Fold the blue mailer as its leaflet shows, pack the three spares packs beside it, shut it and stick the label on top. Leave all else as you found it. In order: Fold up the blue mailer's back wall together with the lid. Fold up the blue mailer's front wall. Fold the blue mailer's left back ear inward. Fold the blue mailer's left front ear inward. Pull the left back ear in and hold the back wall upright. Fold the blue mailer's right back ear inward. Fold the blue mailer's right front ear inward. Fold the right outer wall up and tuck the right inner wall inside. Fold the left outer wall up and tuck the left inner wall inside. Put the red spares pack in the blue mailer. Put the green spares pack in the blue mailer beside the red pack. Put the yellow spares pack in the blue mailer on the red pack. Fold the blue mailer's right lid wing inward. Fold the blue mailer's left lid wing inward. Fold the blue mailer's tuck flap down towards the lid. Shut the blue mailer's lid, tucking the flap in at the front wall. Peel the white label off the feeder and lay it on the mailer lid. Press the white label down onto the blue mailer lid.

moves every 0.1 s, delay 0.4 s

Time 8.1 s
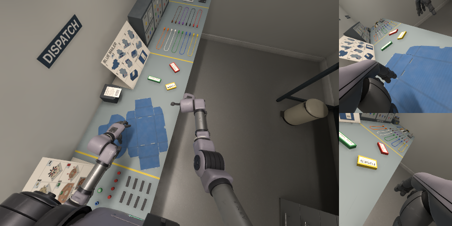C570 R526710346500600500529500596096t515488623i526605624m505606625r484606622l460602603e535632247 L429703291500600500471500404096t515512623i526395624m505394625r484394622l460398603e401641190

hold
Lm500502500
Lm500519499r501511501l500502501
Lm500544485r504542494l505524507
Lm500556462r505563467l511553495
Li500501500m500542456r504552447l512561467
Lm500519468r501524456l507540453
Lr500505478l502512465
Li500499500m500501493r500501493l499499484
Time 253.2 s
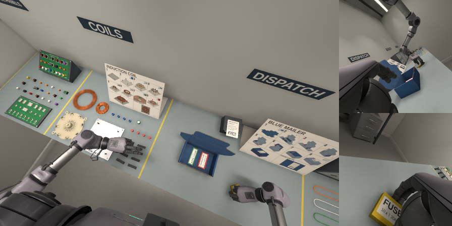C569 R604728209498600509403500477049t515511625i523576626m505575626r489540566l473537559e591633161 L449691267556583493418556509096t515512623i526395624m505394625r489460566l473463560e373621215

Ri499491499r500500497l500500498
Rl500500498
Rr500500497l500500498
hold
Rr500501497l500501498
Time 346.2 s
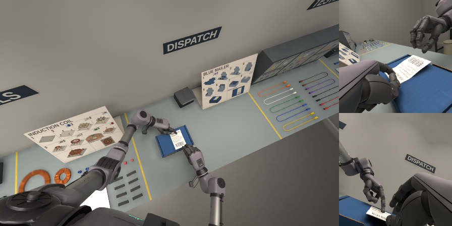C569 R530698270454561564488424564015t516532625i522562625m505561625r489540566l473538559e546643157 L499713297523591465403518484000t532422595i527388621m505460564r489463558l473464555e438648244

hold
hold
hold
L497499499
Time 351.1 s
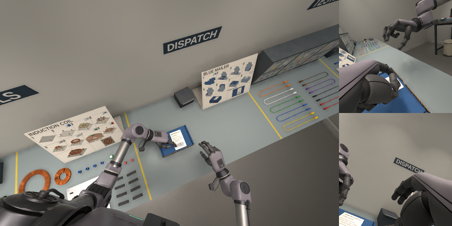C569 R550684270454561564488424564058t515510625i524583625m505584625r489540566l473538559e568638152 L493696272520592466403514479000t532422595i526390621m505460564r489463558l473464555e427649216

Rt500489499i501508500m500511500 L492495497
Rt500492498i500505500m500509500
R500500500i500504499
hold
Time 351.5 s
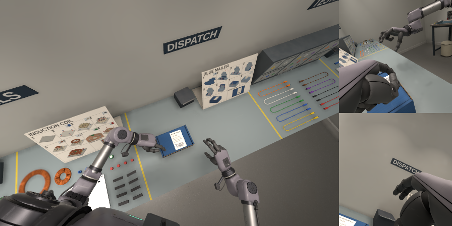C569 R555680271454561564488424564087t515496625i525598626m505597626r489540566l473538559e574637152 L480687266520592466403514479000t532422595i526390621m505460564r489463558l473464555e409643211

hold
R501500500i500502499
hold
hold
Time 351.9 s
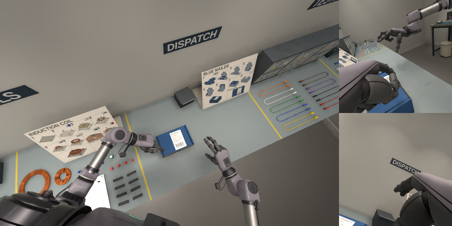C569 R555680271454561564488424564096t515488623i526603625m505606626r489540566l473538559e574637152 L479687266520592466403514479000t532422595i526390621m505460564r489463558l473464555e409643212

hold
hold
hold
hold
hold
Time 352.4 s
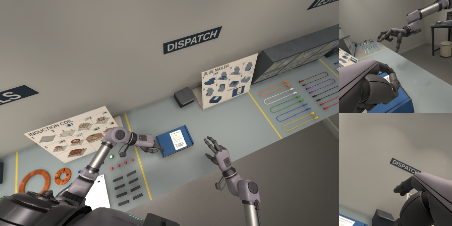C569 R556680271454561564488424564096t515488623i525601626m505606626r489540566l473538559e574637152 L479687266520592466403514479000t532422595i526390621m505460564r489463558l473464555e409643212

hold
hold
hold
hold
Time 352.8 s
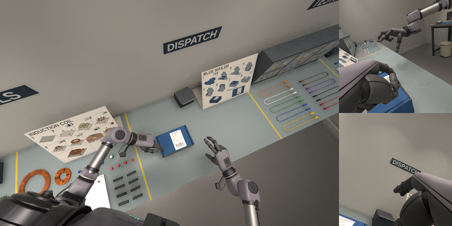C569 R556680271454561564488424564096t515488623i525601626m505606626r489540566l473538559e574637152 L479687266520592466403514479000t532422595i526390621m505460564r489463558l473464555e409643212

hold
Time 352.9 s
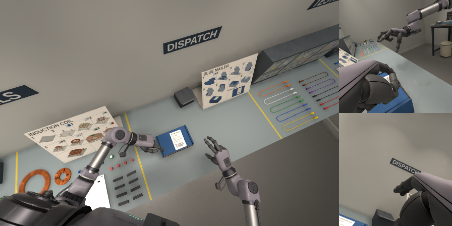C569 R556680271454561564488424564096t515488623i525601626m505606626r489540566l473538559e574637152 L479687266520592466403514479000t532422595i526390621m505460564r489463558l473464555e409643212

hold
hold
hold
hold
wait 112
done
